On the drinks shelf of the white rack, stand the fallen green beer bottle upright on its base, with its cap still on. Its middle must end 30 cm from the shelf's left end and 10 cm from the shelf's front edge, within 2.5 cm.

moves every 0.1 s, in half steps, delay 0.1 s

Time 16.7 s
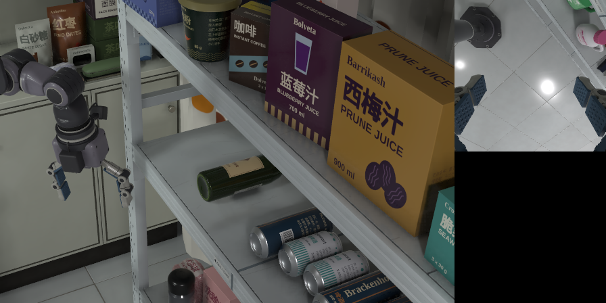C534 R453703514513599508596489473106

hold
R505502506499492498500
R510506515497478495500
R516510523494466492500
R522514531492456488500
R529518539490446485500
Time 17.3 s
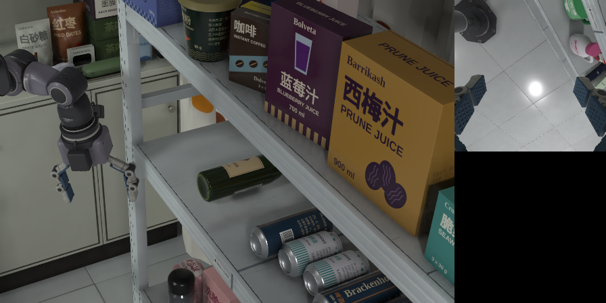C534 R456706519517598507598483496106

R533520548487436484500
R537522555487430482500
R541526560486428480500
R543530563486426480500
R543532568483426479500
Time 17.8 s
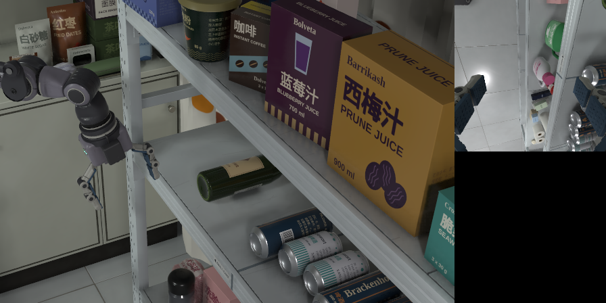C534 R468713536529595510571471564106

R546532573483426479500
R548534577483426479500
R549536579482426478500
R548538581481428476500
R549540583481430476500
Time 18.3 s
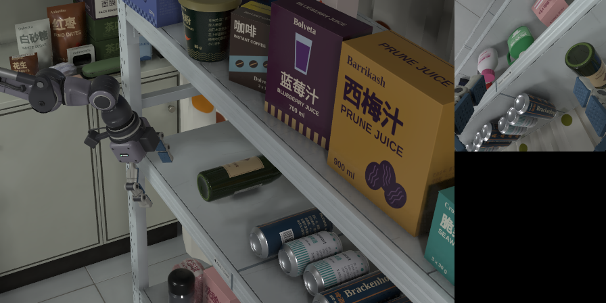C534 R481723557540590517508478597106

R549540583481432476500
R545538576484438477500
R539536568485448479500
R534532559487456482500
R527526549490464485500
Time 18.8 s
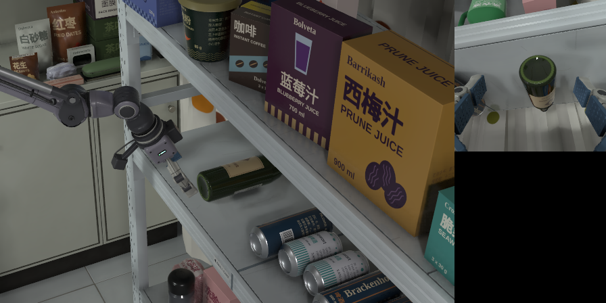C534 R491732574546585524460495592106

R518516531495478489500
R507506514497492495500
hold
R499500498500500500500
hold
hold
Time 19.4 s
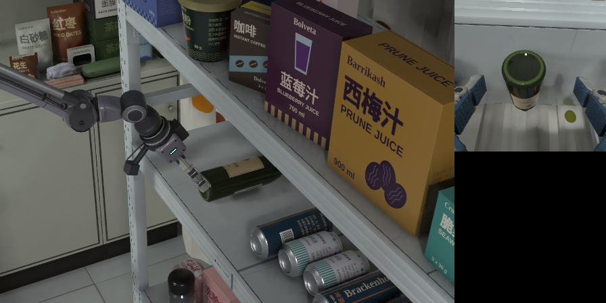C534 R493734579548584526451500587106

R516504505
R538510514
R561514523
R573518530499502503500
R579520536498502505500
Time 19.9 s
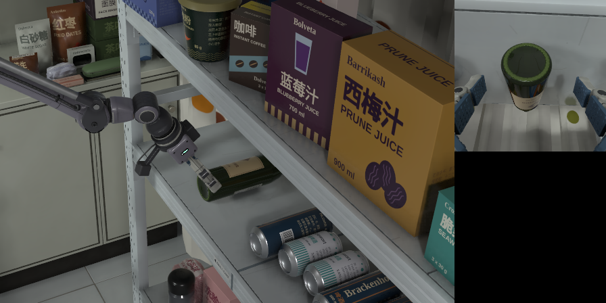C534 R505737583547584526452500587106

R581522540498500505490
R574522536496500504500
R564522535496500504487
R553520529498502505500
R540516522498502505500
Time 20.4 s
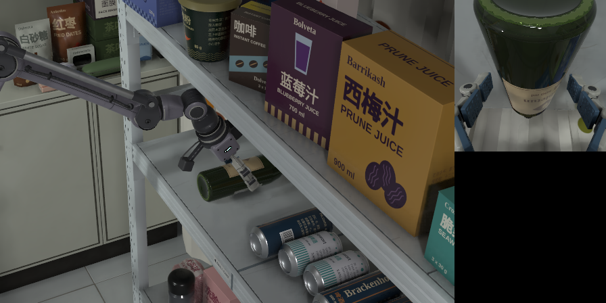C534 R522743592543587523452500588093

R525510514
hold
hold
R500500500500500500468
hold
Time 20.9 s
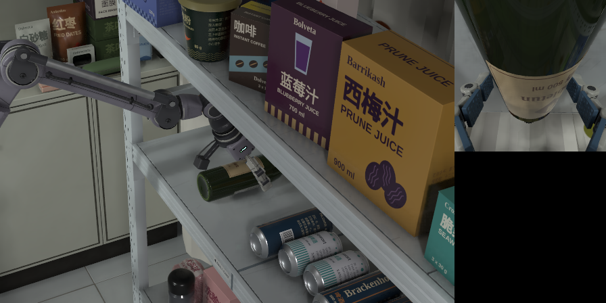C534 R527745594541588523452500588092

hold
hold
hold
hold
R496480496504500494500
R487460493507500487500
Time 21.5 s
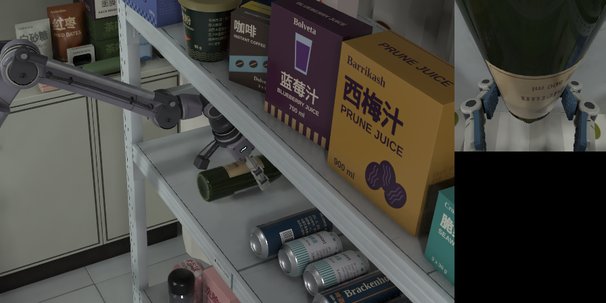C534 R527744594542588523452500588066

R478442487509500482500
R467430483512500479500
R457428477512500476500
R451434473514498475500
R450444472514500475500
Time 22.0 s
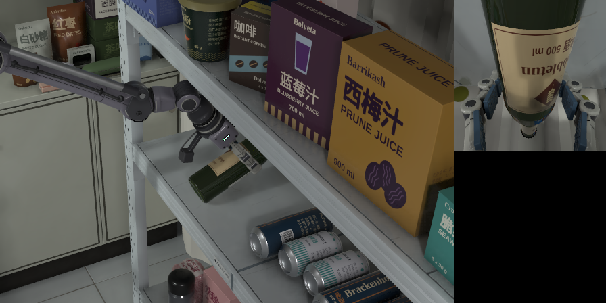C534 R519729590557576531452500588066

R453452472514500475490
R468458480515500472500
R484464486517500471500
R494476492511500481500
R498490496
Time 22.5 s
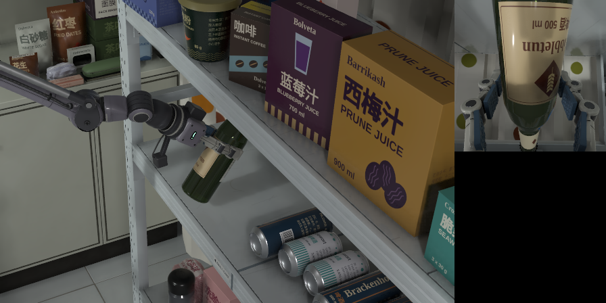C534 R510718584574554540452500588066

hold
hold
hold
hold
R497488495507500487500
R498482487514500475500
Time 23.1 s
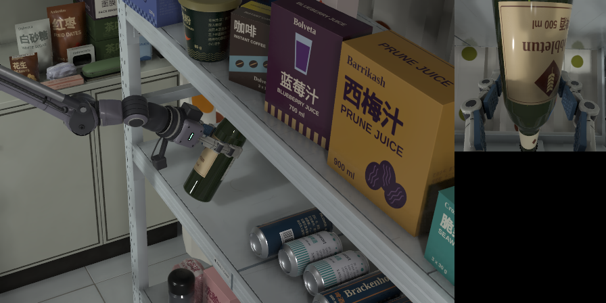C534 R510717584574553541452500588066

R501484484518500469500
R502490486516498470500
R504494485516500470500
R504498487517500471500
R505500488516500474500
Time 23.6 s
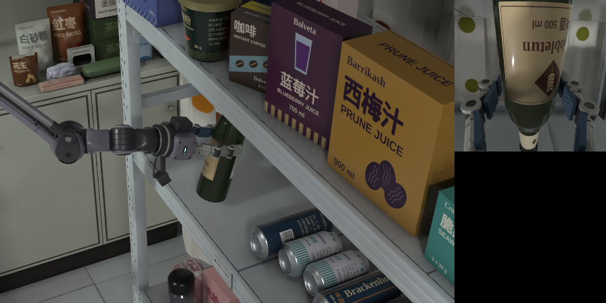C534 R511715580586522547452500588066

R504502491514500475500
R504502494512500479500
R503502496510500484500
R502500499506500490500
hold
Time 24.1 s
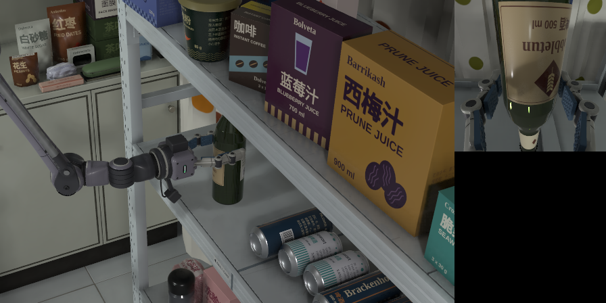C534 R512716578588499548452500588066

hold
hold
R497498499
R495502498
R495504498
R496504497
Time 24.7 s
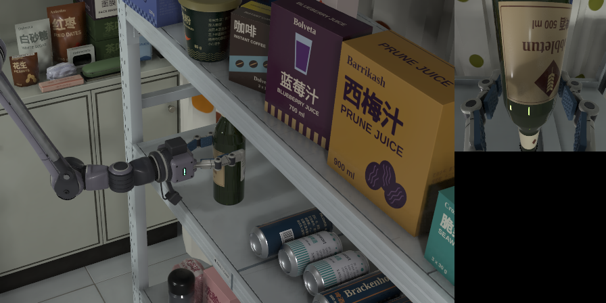C534 R511717578588499548452500588066

R496506497
R497508499
R500508500
R500508500
R500498500
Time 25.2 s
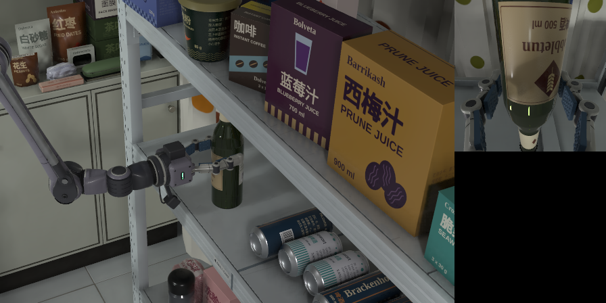C534 R511719577588499548452500588066

R497498499498500501500
R497498499
hold
hold
hold
R500498500501500497540
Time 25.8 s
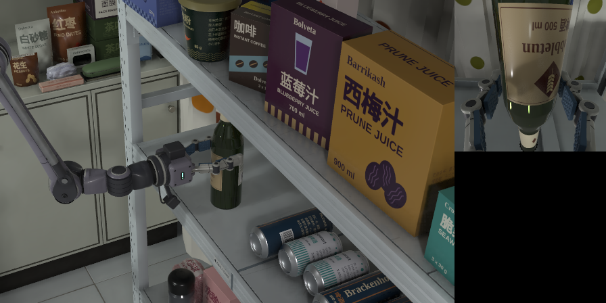C534 R510719577588499548452500588066

hold
hold
hold
hold
hold
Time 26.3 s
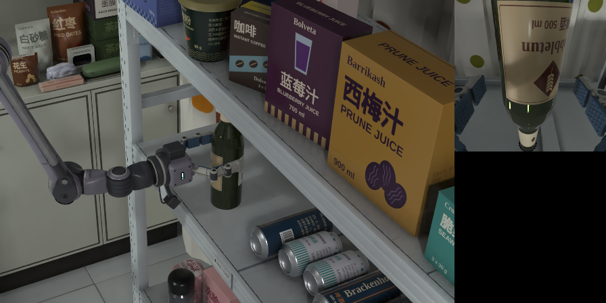C534 R510718577588498548452500588106

R494502496499500503500
R481502489496500509500
R467500483492500515500
R457498477491500518500
R451498473489500519500
R447498471488500521500
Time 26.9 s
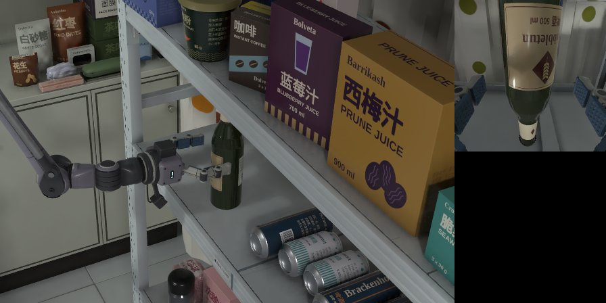C534 R503718573587511548452500588106

R447496471487500522500
R450494472488500521500
R456494475489500519500
R463494480492500515500
R475494486494500510500
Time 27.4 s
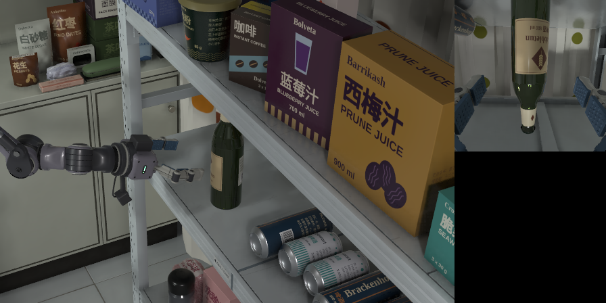C534 R490717566583532546452500588106

R487496493
hold
hold
hold
hold
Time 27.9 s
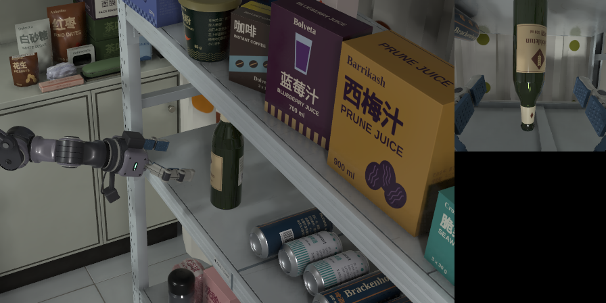C534 R487716565582536545452500588106

hold
hold
hold
hold
hold
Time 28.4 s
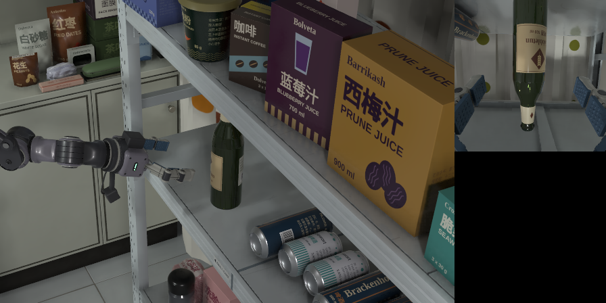C534 R487716565582536545452500588106

done
